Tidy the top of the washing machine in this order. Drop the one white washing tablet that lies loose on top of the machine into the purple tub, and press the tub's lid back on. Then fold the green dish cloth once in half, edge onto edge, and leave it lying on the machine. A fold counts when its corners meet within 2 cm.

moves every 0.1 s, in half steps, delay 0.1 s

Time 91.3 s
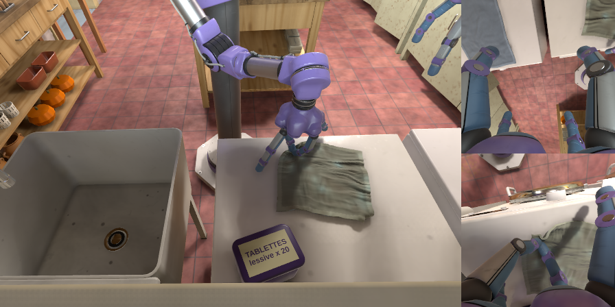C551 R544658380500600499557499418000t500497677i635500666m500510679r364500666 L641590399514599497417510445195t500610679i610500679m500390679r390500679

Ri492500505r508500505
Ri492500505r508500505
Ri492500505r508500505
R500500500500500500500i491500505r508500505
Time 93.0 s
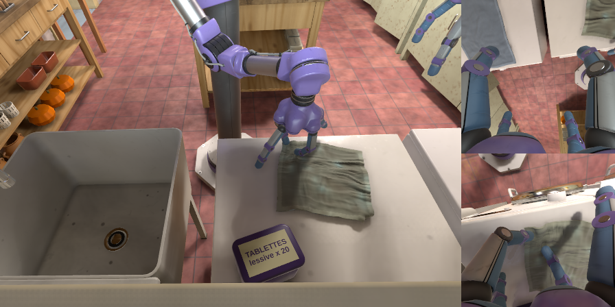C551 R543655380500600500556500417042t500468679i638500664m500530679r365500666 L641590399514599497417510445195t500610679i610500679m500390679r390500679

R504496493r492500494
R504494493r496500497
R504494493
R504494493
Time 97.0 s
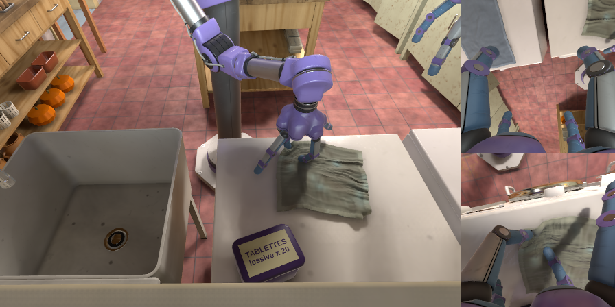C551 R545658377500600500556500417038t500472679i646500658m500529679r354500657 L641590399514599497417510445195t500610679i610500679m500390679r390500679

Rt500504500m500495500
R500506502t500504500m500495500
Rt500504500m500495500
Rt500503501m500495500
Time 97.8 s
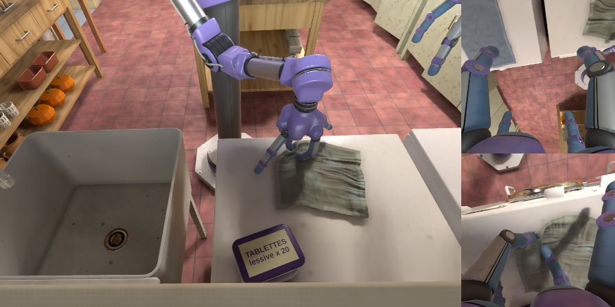C551 R545658377500600500556500417017t500482679i646500658m500519679r354500657 L641590399514599497417510445195t500610679i610500679m500390679r390500679

R498506502t500504500m500495500
Rt500504500m500495500
R498508502502500502500t500504501m500495500
Rt500504500m500500499
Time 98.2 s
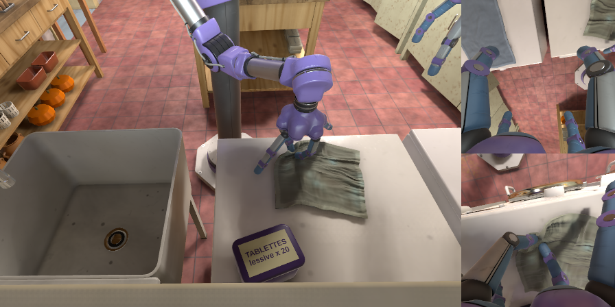C551 R545657377500600500556500417008t500486679i646500658m500514679r354500657 L641590399514599497417510445195t500610679i610500679m500390679r390500679

Rt500505500
Rt500506496i499500501m500490495r502500502
R500508502t500509494i495500504m500482491r507500506
Rt500513491i492500507m500475486
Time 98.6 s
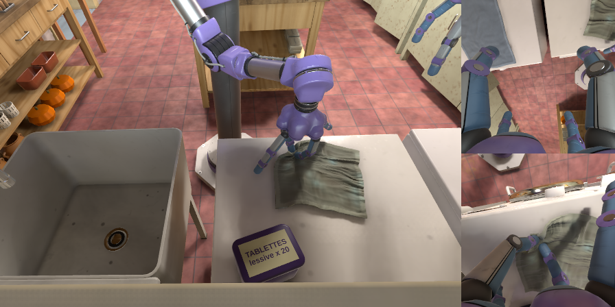C551 R545657377500600500556501417005t500490679i646500658m500515679r354500657 L641590399514599497417510445195t500610679i610500679m500390679r390500679

Ri492500506r508500506
Ri492500506r508500506
Ri492500506m500479487r508500506
R500508502i492500505r508500505
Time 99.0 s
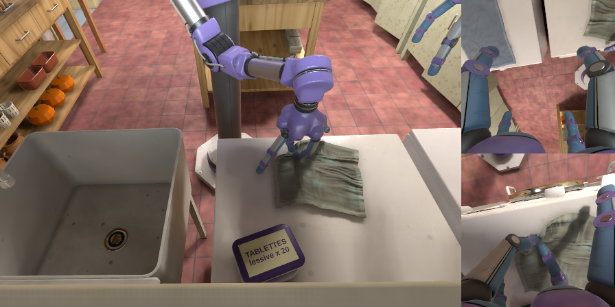C551 R545658377500600500556500417002t500490678i637500665m500511678r363500665 L641590399514599497417510445195t500610679i610500679m500390679r390500679

Ri492500505r508500505
Ri492500505r508500505
Ri492500505r508500505
Ri491500505r509500505
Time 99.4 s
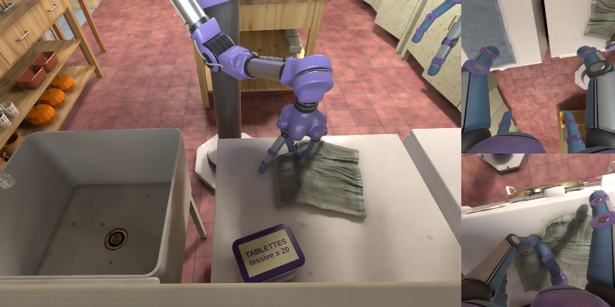C551 R545658377500600500556500417002t500490678i628500671m500511678r372500671 L641590399514599497417510445195t500610679i610500679m500390679r390500679

R500500500i494500503
R498496498500506500500r505500502
R497494493500512500500i497500501r504500502
R494480489500522500500i497500501r504500501
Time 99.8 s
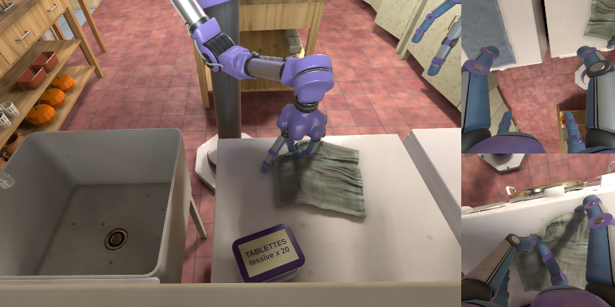C551 R545657377500600500555501416002t500490678i620500676m500511678r381500676 L641590399514599497417510445195t500610679i610500679m500390679r390500679

R494466482498530500500i497500501
R493458476498536500500i498500501
R494458472500536500500
R492460470500536500500
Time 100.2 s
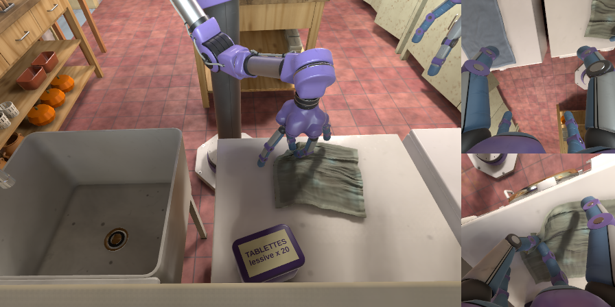C551 R544651374500600499537500407001t500490678i616500677m500511678r385500677 L641590399514599497417510445195t500610679i610500679m500390679r390500679

R493464468500536500500
R491466467500536500500
R491468465500536500500
R492472463500536498500
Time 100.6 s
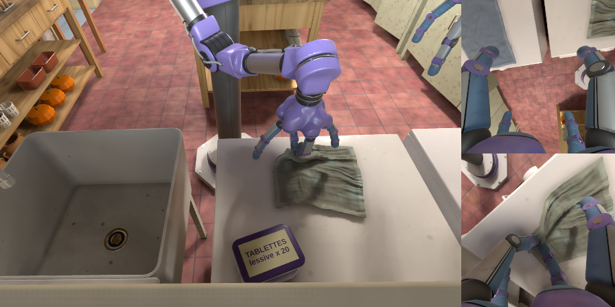C551 R542643367500600500512500401001t500490678i616500677m501511678r385500677 L641590399514599497417510445195t500610679i610500679m500390679r390500679

R490476463500534500500
R492482470500526500500
R496488481500518500500
R498496491
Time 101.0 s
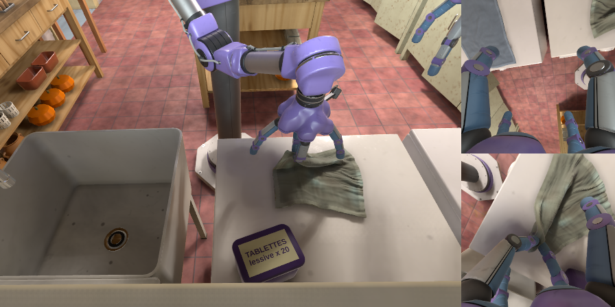C551 R540638360500600500488500401001t500490678i616500677m502511678r385500677 L641590399514599497417510445195t500610679i610500679m500390679r390500679

R498498498498502500500
hold
hold
hold
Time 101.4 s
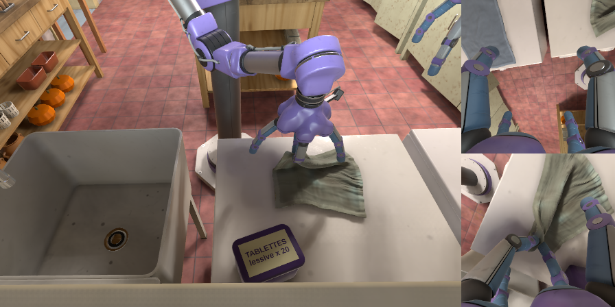C551 R540638359500600500484500401001t500490678i616500677m502511678r385500677 L641590399514599497417510445195t500610679i610500679m500390679r390500679

R499502494500506500500
R497506485500514500500
R493510474500524500500
R491514467500530500500
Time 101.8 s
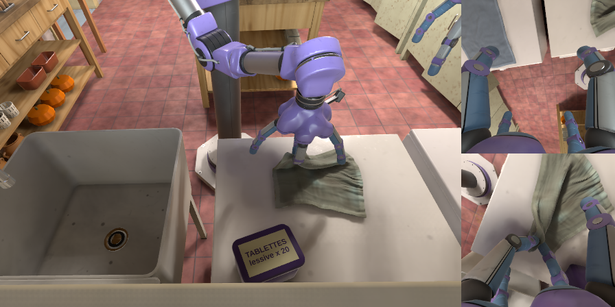C551 R540638357500600500479500402001t500490678i616500677m502511678r385500677 L641590399514599497417510445195t500610679i610500679m500390679r390500679

R490518463500534500500
R490520463500536498500
R491524465498536498500
R491528467498536500500
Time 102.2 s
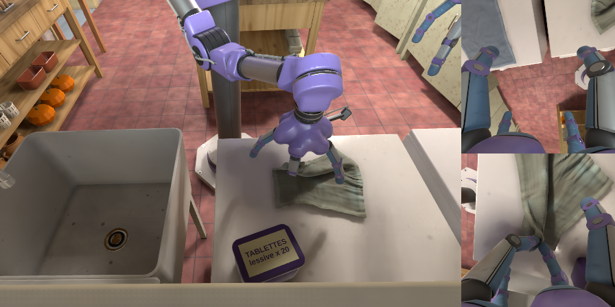C551 R538642350500600501457500410001t500490678i616500677m502511678r385500677 L641590399514599497417510445195t500610679i610500679m500390679r390500679

R492530470498536500500
R491532474498536500500
R493534476498536500500
R495534478500534500500
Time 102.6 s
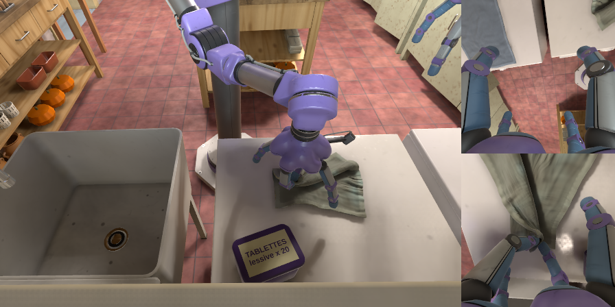C551 R536648344500600500434500425001t500490678i616500677m502510678r385500677 L641590399514599497417510445195t500610679i610500679m500390679r390500679

R498528483500526500500
R498518489498518500500
R499510496
hold
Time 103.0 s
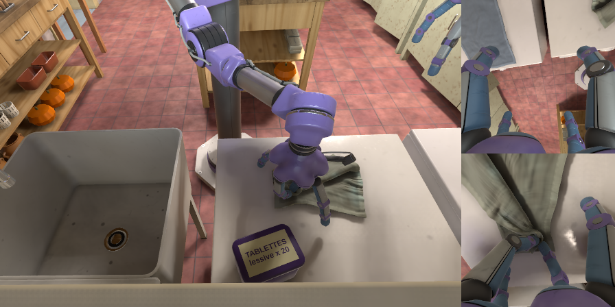C551 R536654340500600500421500439001t500490678i616500677m503510678r385500677 L641590399514599497417510445195t500610679i610500679m500390679r390500679

hold
hold
Rt500511493i503500499m497483489r497500499
Rt500501497i514500492m497495495r487500494
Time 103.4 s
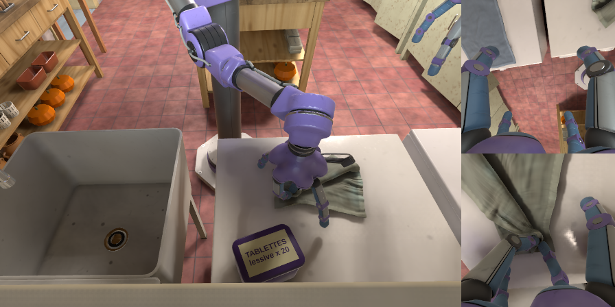C551 R535655340500600500420500440001t500490678i616500677m503510678r385500677 L641590399514599497417510445195t500610679i610500679m500390679r390500679

Rt500490500i524500486m497509500r478500488
Rt500486501i520500488m497514501r478500487
Rt500486501i516500489m498516502r484500489
Rt500492501i507500494m500510502r488500490
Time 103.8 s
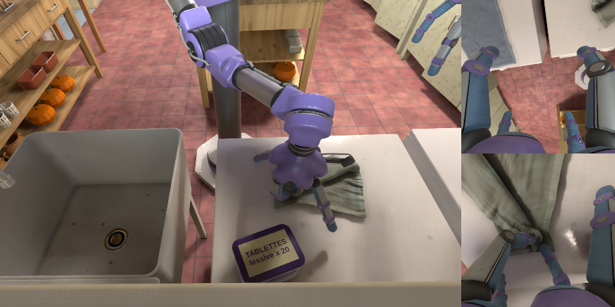C551 R535655340500600500420500440020t500479678i638500664m500519678r363500665 L641590399514599497417510445195t500610679i610500679m500390679r390500679

Rt500498501i505500495m500504501r493500494
Ri505500496
Rt500501500
Ri503500497m500499500
